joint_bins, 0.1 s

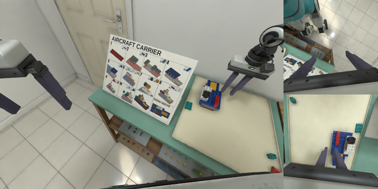R joints 99 69 -104 87 -87 84 -127, 470 -458 88, 1 -1 -100, 58 81 0, 28. L joints 133 61 -109 124 -63 95 -119, 340 250 244, 0 0 -100, 0 100 0, 128. Torso joints 332. Base. Camera 146 -7 497, 64 -6 -77, -9 -100 0

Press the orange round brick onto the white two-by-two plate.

124 124 129 108 129 125 117 57 128 128 128 128 128 128 128 255 128 128 128 128
